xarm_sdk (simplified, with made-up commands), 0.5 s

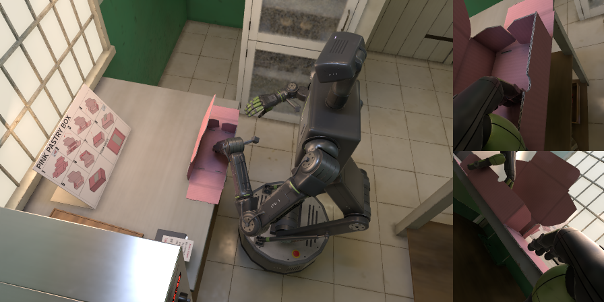R 287 -270 786, 59 32 -74, 49 59 65, 96, tips 15 -9 124, 21 101 125, 4 102 125, -13 103 122, -28 101 104. L 365 33 815, -7 11 -99, -57 81 13, 96, tips 15 13 123, 21 -103 125, 4 -106 126, -13 -107 122, -28 -104 103. Base. Camera 252 847 2075, 8 -56 -83, -98 -21 4
right.set_servo_cartesian([286.8, -270.0, 785.8, 138.9, 10.8, 130.9])
right.set_gripper_position(849)
right.move_thumb(15.0, -8.9, 123.9)
right.move_index(20.9, 101.5, 125.4)
right.move_middle(4.3, 102.4, 125.0)
right.move_ring(-12.8, 102.5, 121.5)
right.move_little(-27.6, 100.8, 103.9)
left.set_servo_cartesian([365.3, 32.7, 815.3, 172.6, 0.3, -145.0])
left.set_gripper_position(850)
left.move_thumb(15.3, 12.6, 122.9)
left.move_index(20.8, -103.3, 125.0)
left.move_middle(4.2, -106.3, 125.8)
left.move_ring(-12.8, -107.1, 121.9)
left.move_little(-27.7, -103.6, 102.7)
base.move(0.0, 0.0, 0.0)

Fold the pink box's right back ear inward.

right.set_servo_cartesian([326.6, -273.8, 840.4, 146.1, 12.6, 135.7])
right.set_gripper_position(718)
right.move_thumb(15.2, 3.1, 126.0)
right.move_index(21.0, 94.4, 127.2)
right.move_middle(4.3, 97.6, 125.3)
right.move_ring(-12.8, 96.6, 121.5)
right.move_little(-27.8, 96.6, 105.8)
left.set_servo_cartesian([363.0, 34.5, 809.5, 170.7, -0.2, -145.4])
left.move_thumb(15.1, 12.4, 122.9)
left.move_index(20.9, -105.6, 123.9)
left.move_middle(4.2, -103.2, 126.7)
left.move_ring(-12.8, -107.1, 122.0)
left.move_little(-28.0, -104.8, 101.7)
base.move(-0.1, 0.0, 0.0)
